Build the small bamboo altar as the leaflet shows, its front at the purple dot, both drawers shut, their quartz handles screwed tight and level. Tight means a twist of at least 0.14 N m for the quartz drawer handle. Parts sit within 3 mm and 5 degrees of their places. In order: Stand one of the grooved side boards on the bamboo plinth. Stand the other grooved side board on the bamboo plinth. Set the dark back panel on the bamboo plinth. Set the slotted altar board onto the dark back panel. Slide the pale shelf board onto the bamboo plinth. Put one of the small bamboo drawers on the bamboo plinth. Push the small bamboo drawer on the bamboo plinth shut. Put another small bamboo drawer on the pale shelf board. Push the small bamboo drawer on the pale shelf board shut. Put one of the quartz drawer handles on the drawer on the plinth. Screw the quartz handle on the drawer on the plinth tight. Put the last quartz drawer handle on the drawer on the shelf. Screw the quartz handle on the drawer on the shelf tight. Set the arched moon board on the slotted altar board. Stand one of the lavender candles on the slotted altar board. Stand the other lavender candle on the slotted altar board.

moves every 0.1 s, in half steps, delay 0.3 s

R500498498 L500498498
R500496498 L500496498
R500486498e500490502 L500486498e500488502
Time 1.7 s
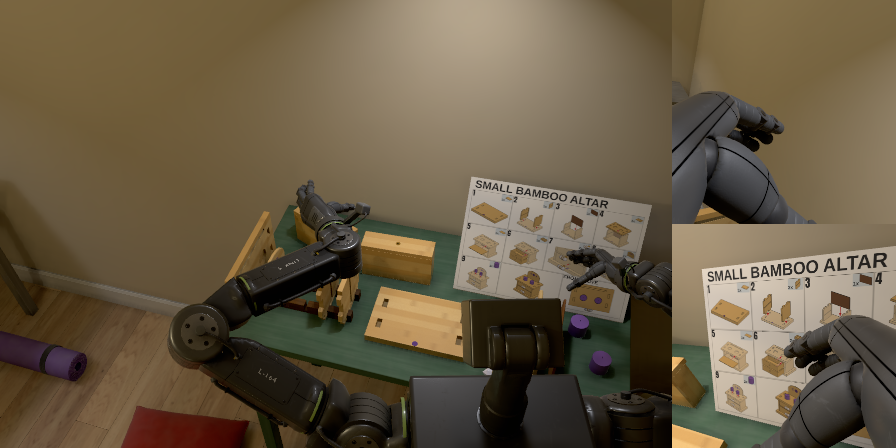C545 R614775482422560519528505596080t513490603i518589604m503590605r489590602l476588586e679753385 L486725496529543586586528457081t513510603i518411604m503411605r489410602l476412586e433714403

R498474498e500476502 L498474496e500474500
R498458498e500460502 L498460496e500460500
R498448496e500454502 L498448496e500452500
R500436498e500450502 L500436498e502446500
R500442498e500450502 L500442498e502448500
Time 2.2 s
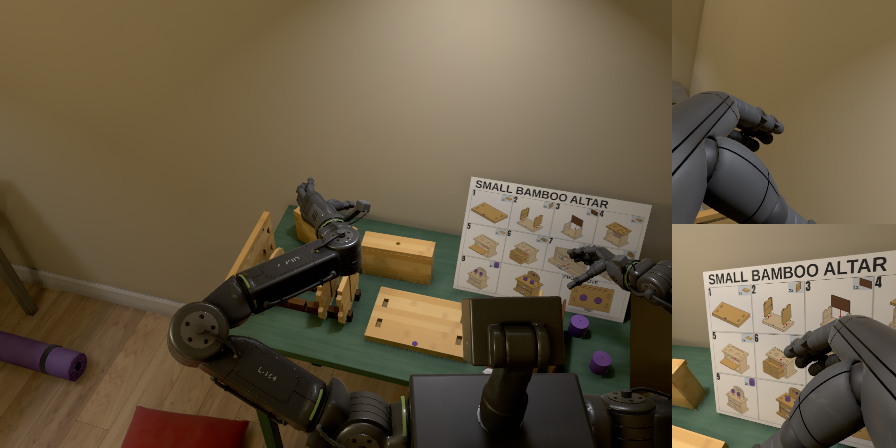C545 R614771482422559519528505596080t513490603i518589604m503590605r489590602l476588586e679750385 L486721496529543586586528457081t513510603i518411604m503411605r489410602l476412586e433711402

R500446498e500454502 L500448498e502450502
R500450498e500454500 L500450498e500452502
R500450498e500452502 L498448498e500450502
R500448498e500450502 L498448496e500448500
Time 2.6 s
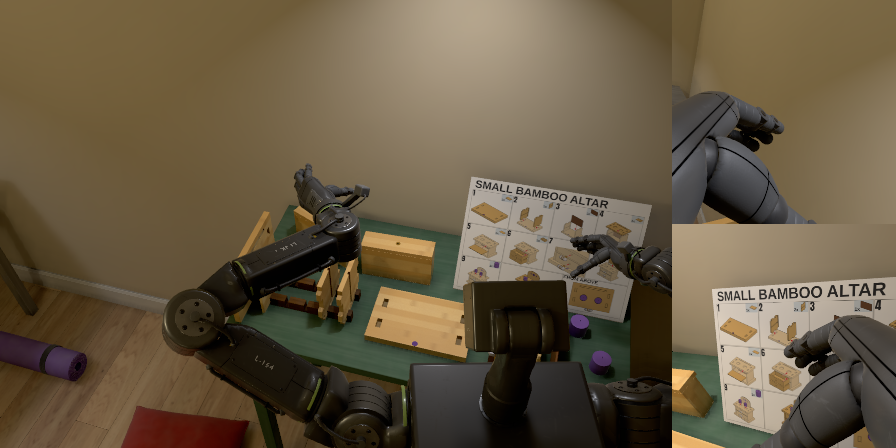C545 R614762482422559519528505596080t513490603i518589604m503590605r489590602l476588586e679741385 L486712496529543585586528457081t513510603i518411604m503411605r489410602l476412586e433701402

R500448498e500450502 L498448496e500448500
R498448496e500450502 L500448496e500448502
R498446498e500448502 L500446498e502446502
R498448498e500450502 L500448498e502448502
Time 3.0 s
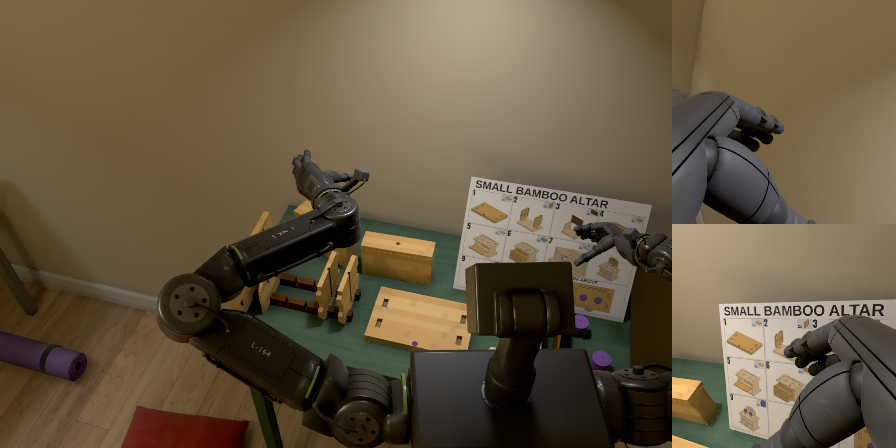C545 R614753482422559519528505596080t513490603i518589604m503590605r489590602l476588586e679732385 L485703496529543585586528457081t513510603i518411604m503411605r489410602l476412586e433692402

R500450498e500452502 L500450498e500450502
R500450498e500452500 L500450498e500450502
R500450498e500450500 L498448496e500450502
R500450498e500450502 L498450496e500448502
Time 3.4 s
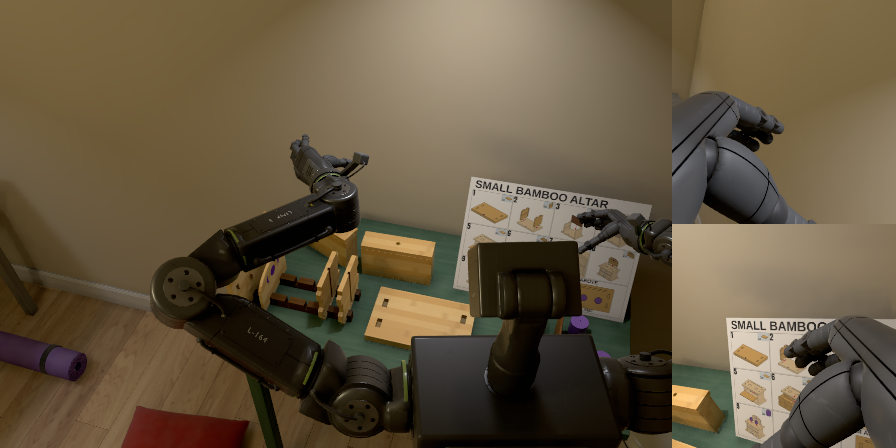C545 R614744482422559519528505596080t513490603i518589604m503590605r489590602l476588586e679722385 L486694496529543586586528457081t513510603i518411604m503411605r489410602l476412586e433683402

R500458496e500448500 L498458496e500448502
R500470496e500462500 L500470498e500462502
Le500480502
R498492498
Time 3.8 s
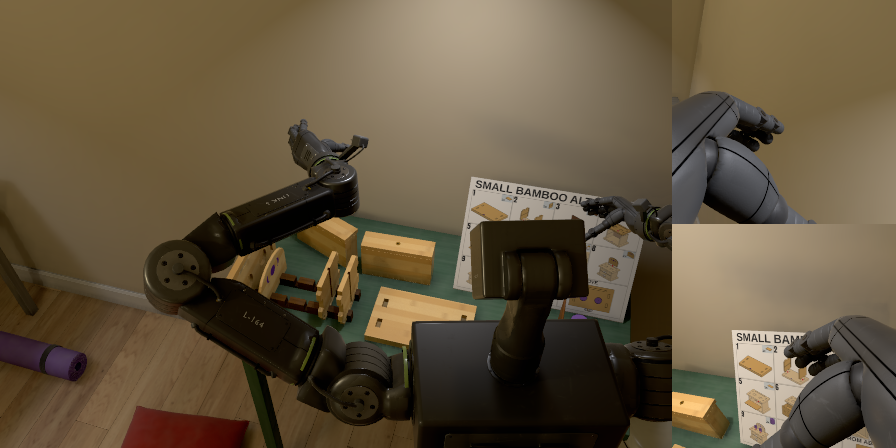C545 R614735482422559519528505596080t513490603i518589604m503590605r489590602l476588586e679713385 L485685496529543586586528457081t513510603i518411604m503411605r489410602l476412586e433674402

hold
hold
hold
hold
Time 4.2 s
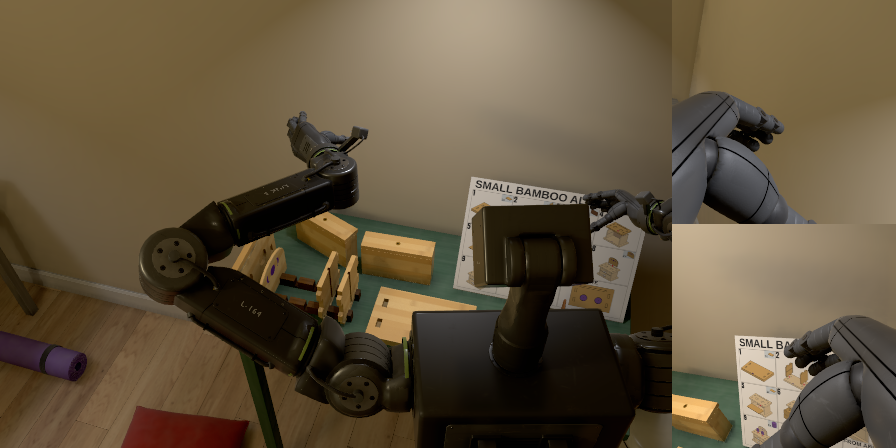C545 R614733482422560519528505596080t513490603i518589604m503590605r489590602l476588586e679711385 L486683496529543586586528457081t513510603i518411604m503411605r489410602l476412586e433672403

B500504499
B500511496
R496498498 B501520493
B501527491
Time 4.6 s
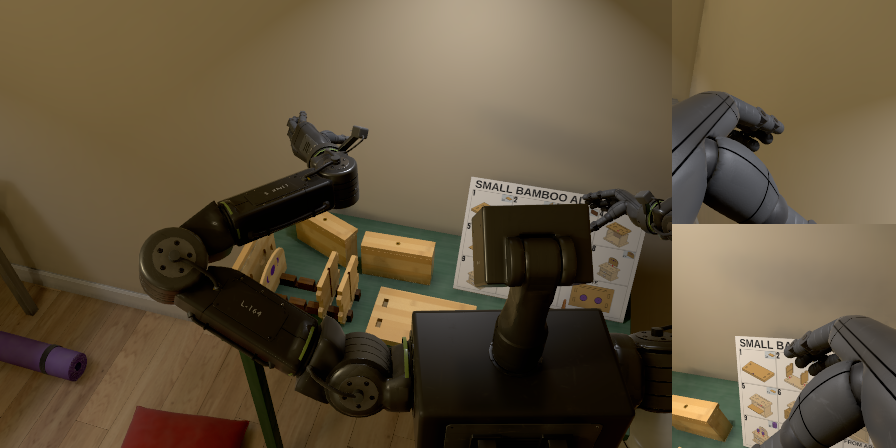C545 R614733482422559519528505596080t513490603i518589604m503590605r489590602l476588586e678711385 L486683496529543585586528457081t513510603i518411604m503411605r489410602l476412586e433672403

B501535489
B501542487
B502548484
B502553482
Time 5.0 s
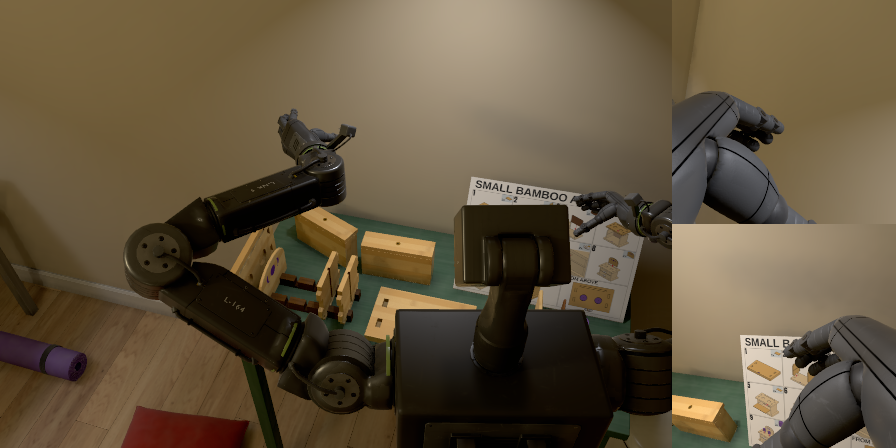C545 R605733481422559521530505595080t513490603i518589604m503590605r489590602l476588586e668711383 L478683498532543585585528454081t513510603i518411604m503411605r489410602l476412586e422672406

B503557481
B503561480
B503564479
B503567478
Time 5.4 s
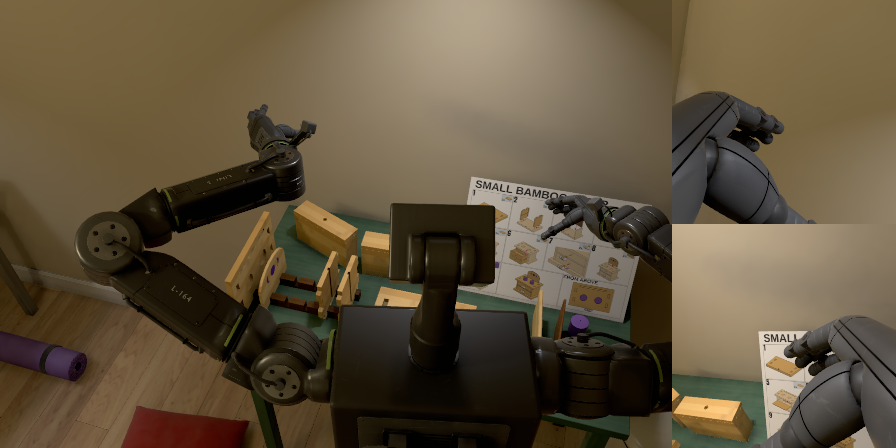C545 R587733479424559526536505593080t513490603i518589604m503590605r489590602l476588586e646711378 L460682504537543583582528449081t513510603i518411604m503411605r489410602l476412586e402672415

B503568478
B503567478
B503566478
B503564479
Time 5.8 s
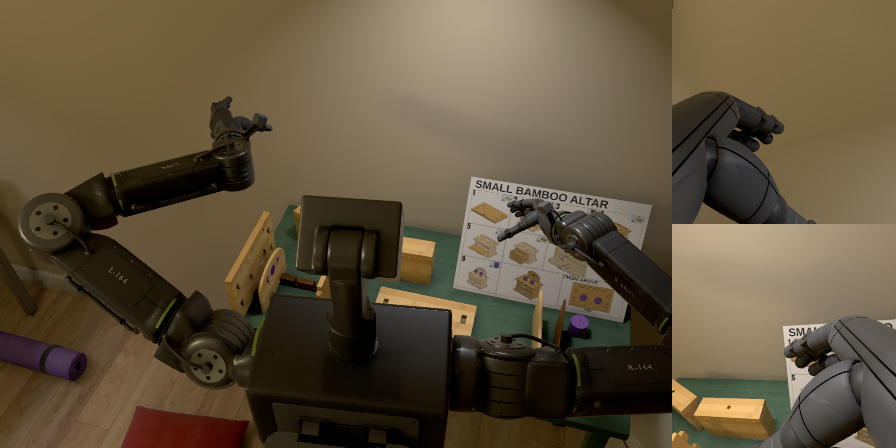C545 R565733479426559531542505591080t513490603i518589604m503590605r489590602l476588586e618711374 L440683513542543580578528444081t513510603i518411604m503411605r489410602l476412586e378672427

B502561480
B502557481
B502553482
B502547484
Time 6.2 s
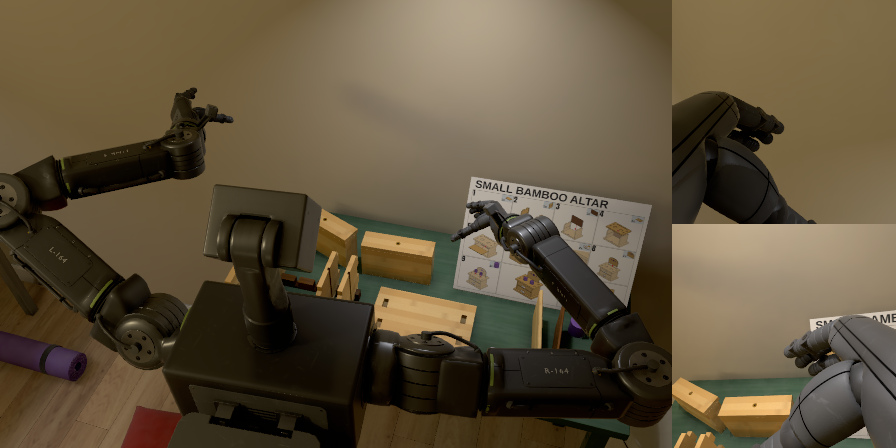C545 R545733480428560536548505588080t513490603i518589604m503590605r489590602l476588586e591711372 L423683522547543577574528439081t513510603i518411604m503411605r489410602l476412586e354672441

B502541487
B501534489
B501526491
B501518494
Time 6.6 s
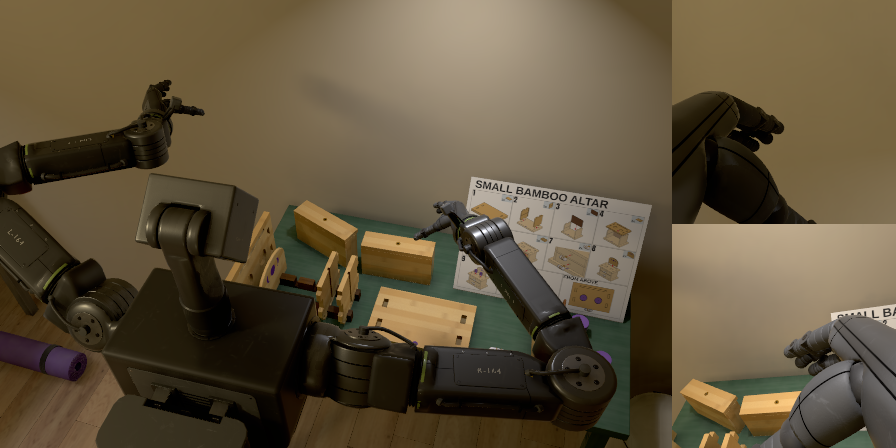C545 R530732482430560539552505585080t513490603i518589604m503590605r489590602l476588586e570711372 L410683529551543575572528436081t513510603i518411604m503411605r489410602l476412586e338672452

B500511497
hold
hold
hold
